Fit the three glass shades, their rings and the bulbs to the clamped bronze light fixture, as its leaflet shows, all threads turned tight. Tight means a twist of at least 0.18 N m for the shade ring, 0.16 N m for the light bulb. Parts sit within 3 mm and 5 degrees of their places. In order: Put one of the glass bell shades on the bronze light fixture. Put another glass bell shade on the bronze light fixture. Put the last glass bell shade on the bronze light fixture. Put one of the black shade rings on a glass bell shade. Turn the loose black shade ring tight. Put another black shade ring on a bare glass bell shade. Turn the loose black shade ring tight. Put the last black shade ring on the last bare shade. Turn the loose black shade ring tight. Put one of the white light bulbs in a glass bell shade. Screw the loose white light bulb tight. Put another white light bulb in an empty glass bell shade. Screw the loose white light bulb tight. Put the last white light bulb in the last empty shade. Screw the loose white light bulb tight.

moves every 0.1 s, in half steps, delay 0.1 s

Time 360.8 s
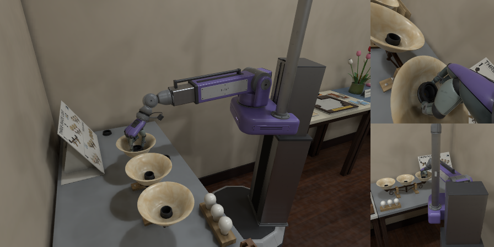C527 R445645474501600500426501433024t515515622i516577623m507532570r492529564l483531556e485592505

R502500502502610502500
R501500504502608502500t502519496i502479497
R499498504502610502500
R501498504502610502500
R502498502504610501500
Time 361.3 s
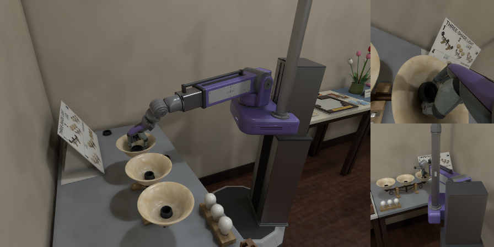C527 R445645475501600499402501521024t514516622i516577623m507532570r492529564l483531556e494592486

R502498502502610498500
R502498502502610498500
R502498502502602500500
R502496502502588498500
R502496502502556498500
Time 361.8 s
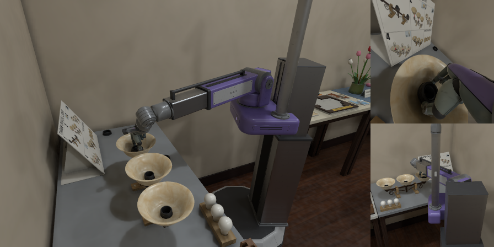C527 R445645475499600499457500590024t514515622i516577623m507532570r492529564l483531556e481592466

R502496502502524498500
Rt504520496
hold
hold
R502496502500498500500t501510498i500490499r500500499
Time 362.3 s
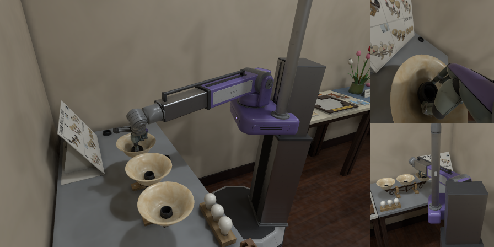C527 R445645475500600500481500598024t515515622i516577623m507532570r492529564l483531556e475592463

R502496502500494500500t499500500i500501500r500500501
R502496502500486500500t499499500r499500500
R502496502500474500500r500500499
R502498502500446500500t499499500i500501500r500500499
R500498502500420500500m500500501r501500500l500500501
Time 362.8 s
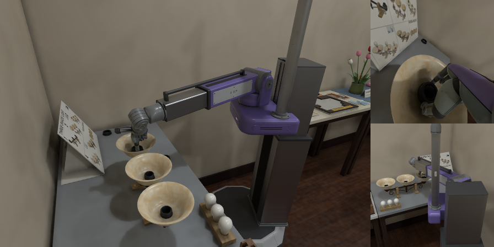C527 R445645475500600500472500596027t515514622i516579623m507532570r492529564l483531556e477592464

R502498502498400500500t499495500i500506500m500500502r500500501
R502498502498390502500t500495500i500507500m500502508r500500505l500500506
R502498502498386502500i500504500m500502511r499501509l500500509
R502498500498384502500t501500500m500502511l500499508
R502498500498384502500m499503508r499501505l500501507
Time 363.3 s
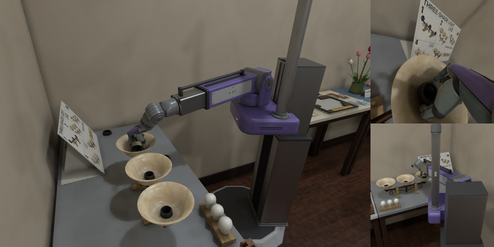C527 R444645475501600500410501543036t514508622i516586623m507533577r493529569l483531561e492592480

R502498500498382502500m499502506r499501503l499502504
R502498502498384502500t500501500r500501503l500502504
R500498502496384501500m500501502r500501502
R500498502496384501500r500501502l500500503
R500498502496382499500
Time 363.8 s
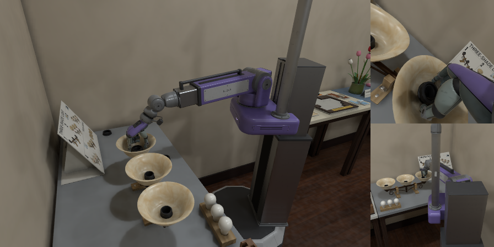C527 R445645474501600502415502448036t515509622i516585623m506536586r492531577l482532569e489592501

R500498502496382499500
R500496502496386499500
R502496502496396497500
R502498502498412498500
R502498502498446498500
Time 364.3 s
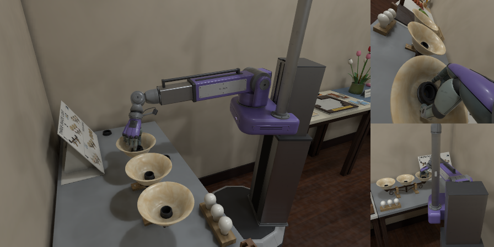C527 R445645474499600501497501400036t515510622i516585623m506536586r492531578l482532570e467592509

hold
hold
hold
Rt500503500i499496500
R502498502500504500500t500506500i499493500
R502498502500506500500t500509500i499490500
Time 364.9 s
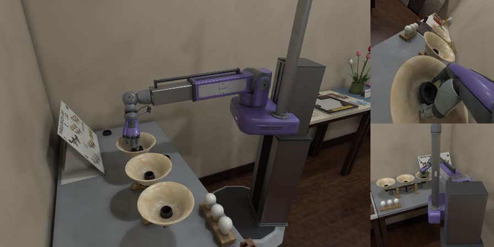C527 R445645474500600500520500402035t515510622i515584623m506536586r492531578l482532570e460592508

R502498502500508500500t500509500i500495500
R502498500500514500500t500498500i500499500
R502498502500526500500t501503499i501492500m500499499r500499498l501500499
R502498502500554500500t502511498i502484499m500498496r500499496l502499496
R502498502500580500500t502517497i502481498
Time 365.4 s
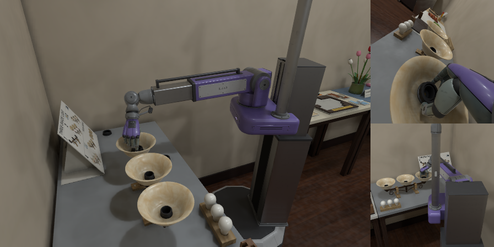C527 R445645474500600500509500400029t514514622i515579623m506536586r492531578l482532570e463592508

R502498502500598502500m500498496r500499496l502499496
R502498502500610502500t502519496i501480497m500498496r500499496l501499496
R504498503500616502500m500499496r500499496l501499496
R504500503500614502500m500499496r500499496l501499496
R502498502500614502500m501499496r500499496l501500496
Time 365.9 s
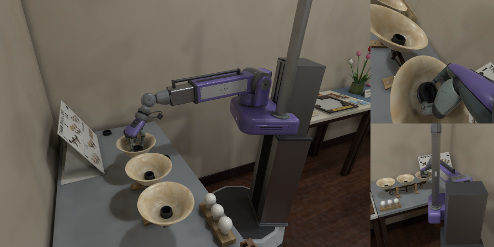C527 R444645474501600500432501427025t515515622i515577623m506533580r492530572l483530563e484592506

R502498502502614502500m501499496r500499496
R502498502502616502500m500499496r500499496
R502498502502616502500m500499496r500499496l500501498
R502498502502616500500
R502498500504616501500m500500497r500500497
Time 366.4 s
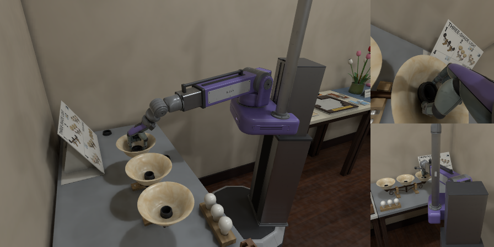C527 R445645475501600499401501517024t515515622i514577623m507532574r492528568l484530559e494592487

R502498500504618501500
R502498500502614500500
R500498502502604498500m500501498r500501497
R500498500502590498500
R500498500502556498500
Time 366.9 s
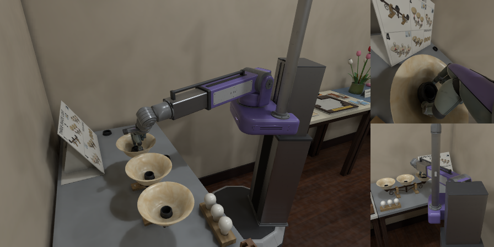C527 R445645475499600499457500590024t514515622i514577623m507532571r492528565l483531557e481592466

hold
R502498502500504498500
hold
hold
R500498500500498500500t501509499i501490500r500500499l501500500
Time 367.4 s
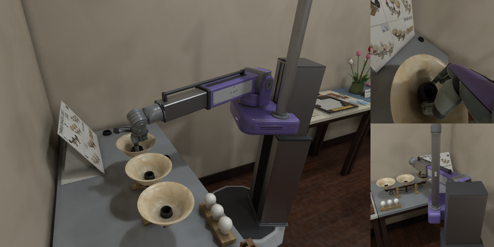C527 R445645475500600500481500598024t514515622i514577623m507533570r492529564l483531557e475593463

R500498500500494500500t499500500i499500500r500500501l501500500
R500498502500486500500t500499500i500501500r499500500l500500501
R502498502500474500500t500499500r500500499l500500501
R502498502500448500500t500499500i501500500r500500499
R502498502500420500500i500501500
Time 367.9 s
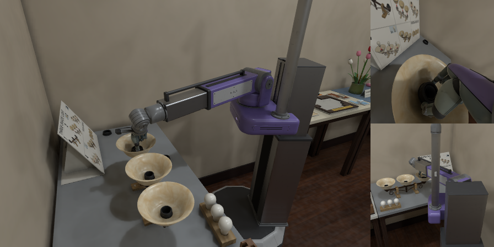C527 R445645475500600500468500595027t514514622i514580623m507533570r492529565l483531557e477593464

R502498502498400500500t499495500i500505500m500500501r500500501
R504498503498390502500t500494500i501507500m500501508r500500504l500500502
R504498503498384502500i501504500m500502509r499502509l499500509
R504498503500384502500t501500500m499502509l499500506
R502498502498384502500m499503508r499502508l500501509
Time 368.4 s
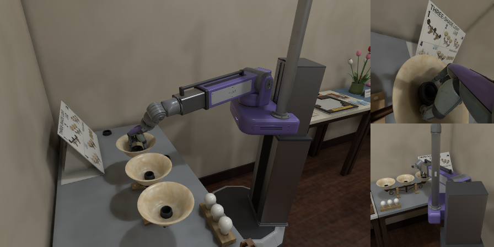C527 R445645475501600500406501534037t514508622i515586623m507534577r492529571l483531562e492592480

R502498502498386502500m499502507l500502507
R502496502498388502500m500501506r500501503
R500496502498388502500m500501504
R500496502496386499500
R500498502496384499500
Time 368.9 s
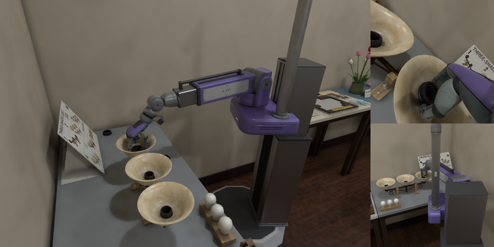C527 R445645474500600502420501440036t515510622i515586623m506536586r492532578l482532570e490592501

R500498502496384499500l500500501
R500498502496386499500
R502496502496392497500
R502496502498406498500
R501496504498440498500
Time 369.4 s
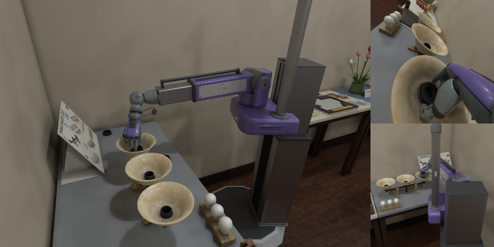C527 R445645474499600501502501400036t515510622i515586623m506536587r492532578l482532570e467592509

hold
R502498502
hold
hold
R502498502500502498500t500502500i500496500
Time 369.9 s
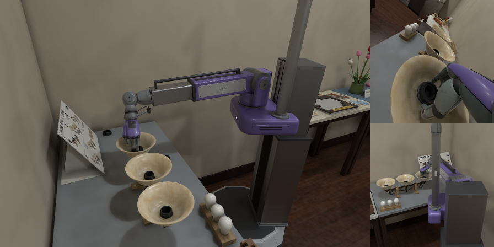C527 R445645474500600500520500402036t515510622i515586623m506536587r492532578l482532570e460593508

R502498502500504500500t500506500i500493500
R502498502500506500500t500509500i500490500
R504498503500508500500t500509500i500494500
R502498502500514500500t501500500i500498500
R502498502500526500500t501503499i500492500m500499499r500499499l501500499
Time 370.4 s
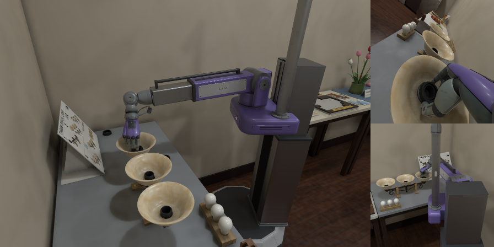C527 R445645474500600500516500401028t514515622i515579623m506537587r492532578l482532570e461593508

R502498502500552500500t502510498i501484499m500498496r500499496l501499496
R502498502500580500500t502516497i502480498
R502498502500600502500m500498496r500499496l502499496
R501498504500610502500t502518496i502479497m500498496r500499496l502500496
R503498505500614502500m500498496r500499496l501500496
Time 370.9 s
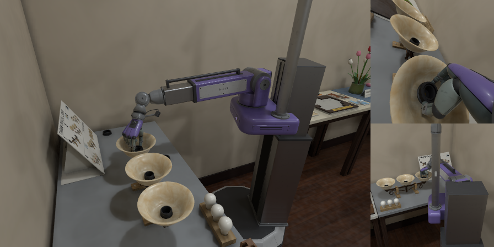C527 R444645474501600500457501410026t515515622i516577623m506534582r492530574l483531565e474592509

R504498503500616502500m500499496r500499496l501499496
R504498503502616502500m501499496r500499496l500499496
R502498500502614502500m501499496r500499496l500500496
R502498500502616502500m500499496r500499496
R502498502502616502500t502517497m500499496r500499496l500500498
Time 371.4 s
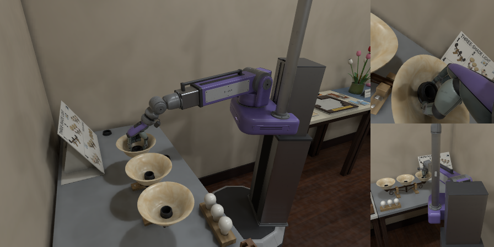C527 R444645475501600499401501486024t515515622i515577623m507532576r492529568l483531559e493592496

R502498502502618500500
R502498502502616500500m500500497r500500497
R502498500502616500500
R502498500502616498500
R500498500502606498500m500501498r500501498l501501500
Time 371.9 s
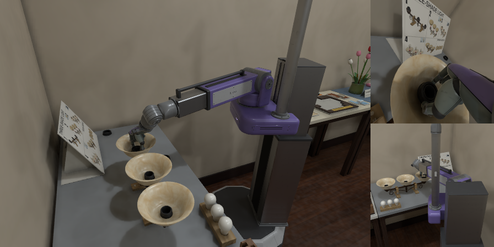C527 R445645475499600499435501576024t515515622i515577623m507532572r492528565l483530557e489593474

R500498500502590498500
R502498500502554498500
hold
R500498502500504498500
hold
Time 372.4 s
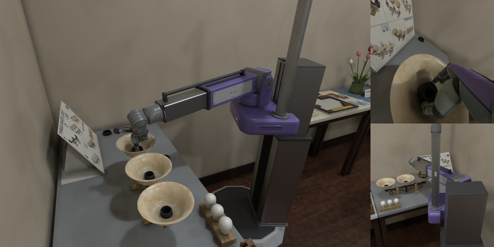C527 R445645475499600500481500598024t514515622i515577623m507533570r492529564l484531556e475593463

hold
R502498500500498500500t502509499i501490499
R502498500500494500500t501500500i501500500r500499500
R500498500500486500500t500499500i500501500r500499500
R500498502500474500500r500500499
R502498502500448500500t500499500i499500500r500501499
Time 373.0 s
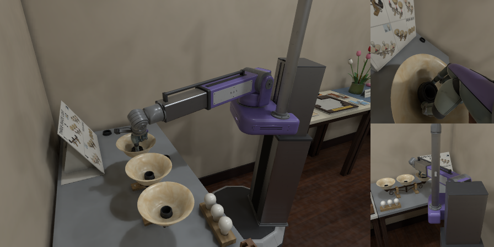C527 R445645475500600500477500597026t515514622i515579623m507533570r493528565l484531556e476593463

R502498502500420500500t500498500i500501500
R504498503500400500500t499495500i500505500m500500501r500500501l500500501
R504498503500390500500t500494500i501506500m500501508r499500503l499500502
R504498503498384502500t500497500m500502509r499499506l499500508
R502498502498382502500t501500500i500501500m500502509r499502509l499501510
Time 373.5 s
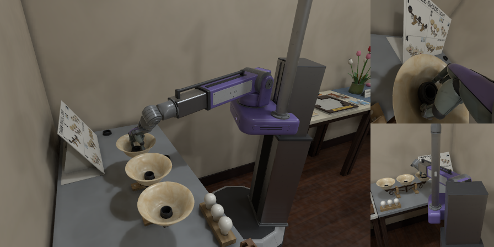C527 R445646475501600501421500561034t514509622i515584623m507533572r493529566l483531557e489593475

R502498502498384502500t501502500m499503508l500500506
R502496502498384502500m499502507r500502505l500500503
R502496502498386502500m500501503r500501503l500501502
R499496504496390501500m500501502r500501503l500501505
R499498504496388499500m500501502
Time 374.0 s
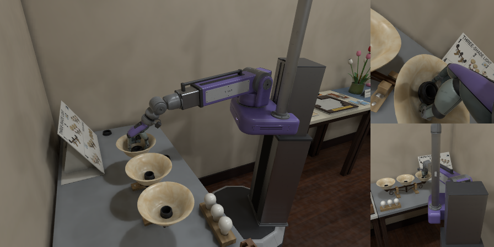C527 R445646474501600502406501465035t515510622i515585623m506536584r492531576l482532566e492592498

R500498502496386499500
R500496502496384499500
R502496502496384499500m500500501l500500501
R502496502496392497500
R502498502498408498500
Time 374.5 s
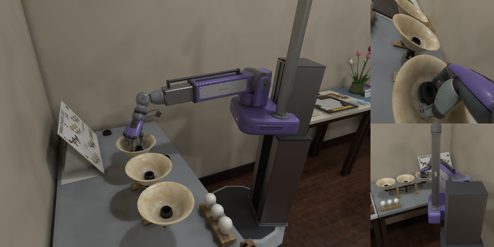C527 R445645475499600501476501403035t515510622i515585623m506537586r492532578l482532570e472593509

R500498502498440498500
hold
hold
hold
Rt500502500i500497500
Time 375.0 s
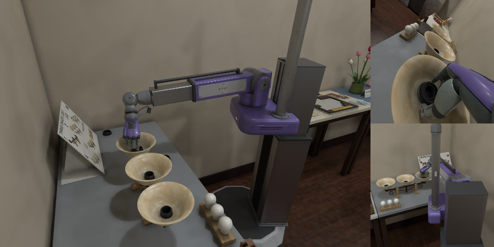C527 R445645474500600500520500402035t515510622i515585623m506537587r492532578l482532570e460593508

R502498502500504500500t500506500i500493500
R502498502500506500500t500509500i500490500
R504496503500508500500t500510500i500494500
R502496502500514500500t500499500
R502498502500526500500t501505499i501489500m500499498r500499497l500500498
R502498502500554500500t502512497i502482498m500498496r500499496l501499496
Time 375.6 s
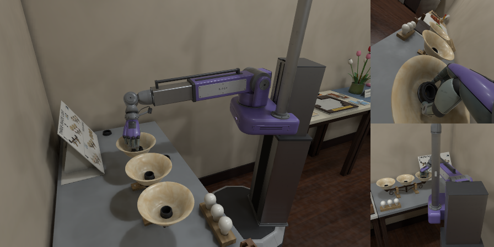C527 R445645475500600500514500401028t514515623i515580623m506537587r492532578l482532570e461593508

R502498502500580500500t502516497i502480498m500498496r500499496l502499496
R501498504500600502500t502517496i502480497m500498496r500499496l502500496
R503498505500610502500t502518496i501480497m500498496r500499496l501500496
R503498505500616502500m500499496r500499496l501499496
R504498503500616502500t501517497m500499496r500499496l501499496
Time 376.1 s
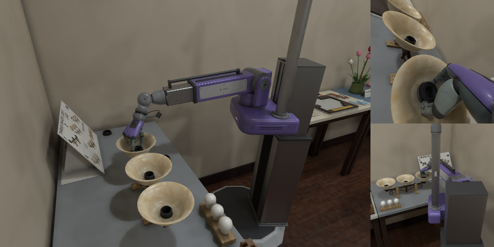C527 R445646475501600500449501414025t515516622i516578623m506534581r492530573l483531564e479593508

R502498502502614502500t501516497i502478497m500499496r500499496l501500496
R502498502502614502500m500499496r500499496l500500497
R502498502502616502500m500499496r500499496l500500498
R502498502502616500500m500499496r500499496l500500498
R502498502502618500500
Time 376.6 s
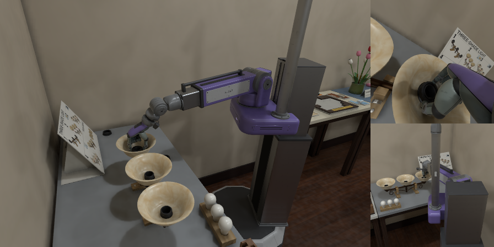C527 R445646475501600499400501496024t516516622i514578623m507532575r492529568l484531559e494593492

R502498502504616501500m500500497r500500497
R502498502504616501500
R502498502502614498500
R502498502502606498500
R502498502502590498500t500517496i503480497m500501499r500501498
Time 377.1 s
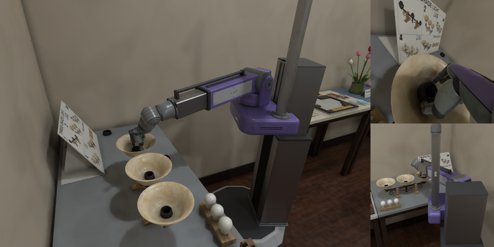C527 R445646475500600499442501581024t516515622i514577623m507532571r492528565l483531557e485593470

R502498502502554498500
hold
R502496502500506498500
hold
hold
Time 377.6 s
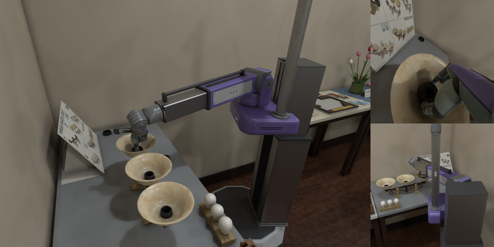C527 R445646475500600500481500598025t515515622i516577623m507533570r492529565l483531557e475593463

R502498502500498500500t501509499i501490499
R502498502500494500500t501500500i500501500r500499500
R502498502500486500500t500499500r500499500
R502498502500472500500r500500499
R502498502500446500500t499499500i500501500r500501500
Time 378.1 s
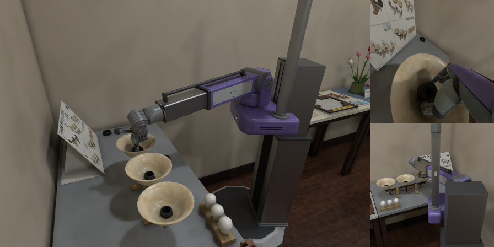C527 R445646475500600500477500597027t515514622i515579623m507533570r493528565l483531557e475593463

R502498502500422502500t499499500
R502498502500402502500t499495500i500505500m500500501l500500501
R502498502500390502500t499494499i500505500m500501508r499501506l500499505
R502498500500384500500t500496500m500502509r499501507l499500508
R502498500498384502500t501500500m500502509r499501505l499500506
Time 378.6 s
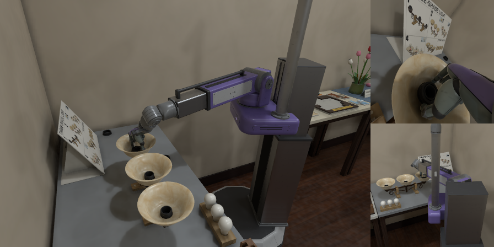C527 R445646475501600500420500560034t514509622i515583623m507533572r492529567l483530558e489593475

R502498500498384502500t501502500m500502508r500501503l499502508
R502496502498382502500m500502507r500501503
R502496502498386502500m500501506l500502505
R499496504496388501500r499501503
R499496504496388499500l500501502
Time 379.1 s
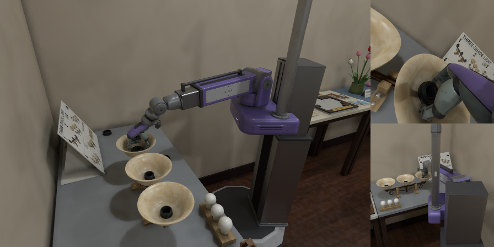C527 R445646475501600502406501466036t515509622i515585623m507536585r492531575l482532568e492593498

R500496502496386499500r500500502
R500496500496384499500m500501500l501500501
R500496500496386499500l501500501
R500496502496392497500
R502498502498406498500
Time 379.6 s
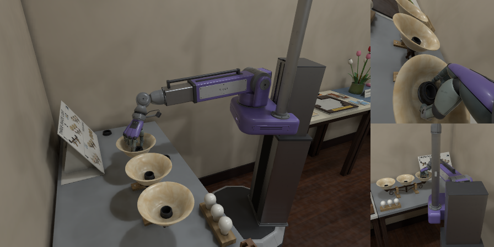C527 R445646475499600501476501403036t515510622i515585623m507536587r492531578l482532570e472593509

R502498502498440498500
hold
hold
hold
Rt500502500i500495500
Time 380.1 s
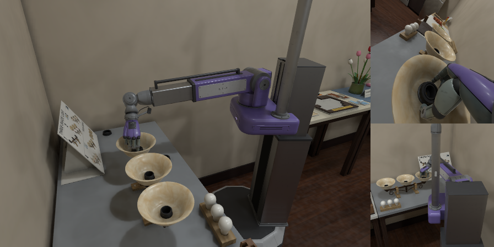C527 R445646475500600500520500402036t515510622i515585623m507537587r492531578l482532570e460593508

R502498502500504500500t500506500i500492500
R502498502500506500500t500509500i500494500
R502498502500508500500t500510500i500494500
R502498502500514500500t500501500i500498500
R502498502500526500500t500502500i500491500m500499499r500500498l501500499
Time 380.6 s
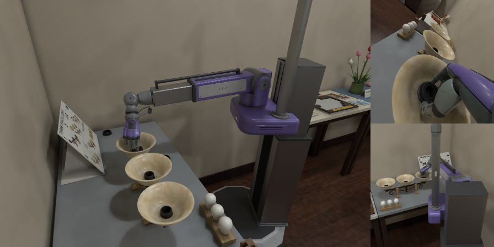C527 R445646475500600500516500401028t515515622i515580623m507537587r492531578l482532570e461593508

R502498502500552500500t501509498i501484499m500498496r500499496l501499496
R502498502500580500500t502515497i502479498l502499496
R501498504500600500500t501515497m500498496r500499496l502499496
R501498504500610502500t502518497i502479497m500498496r500499496l502500496
R501498504500614502500m500498496r500499496l501499496
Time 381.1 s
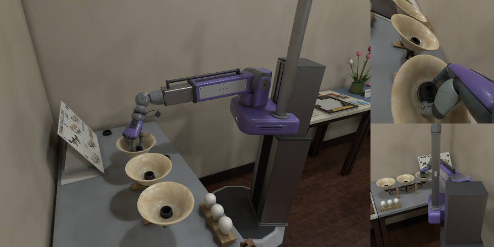C527 R445646474501600500457501410026t515515622i516578623m507534582r492530574l483531566e474593509

R503498505502616502500t501517497m500499496r500499496l501499496
R504498503502614502500m500499496r500499496l501499496
R502498502502610502500m500499496r500499496
R502500502502612502500t501516497i501478497m500499496r500499496l500500498
R502500502502614502500m500499496r500499496l500501498
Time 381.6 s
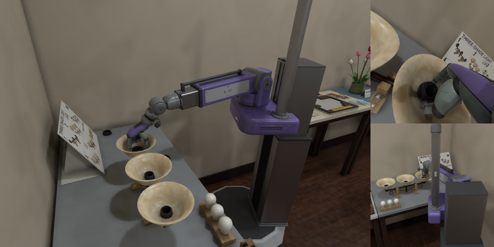C527 R445646475501600499401501485024t516516622i516578623m507532576r492529569l484530559e493593497

R502498502502616502500
R501498504502616500500m500500497r500500497l500501499
R501498504504616499500
R502498502504616499500
R502498502502606498500t499518496i502480497m500501498r499501498
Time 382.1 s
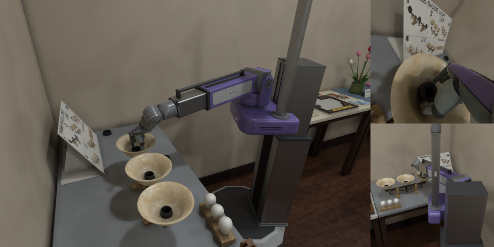C527 R445646475500600499433501574024t516515622i515577623m507532572r492528565l483531557e488593474

R502498502502592498500
R502498502502560498500
R502498502502526498500
hold
hold
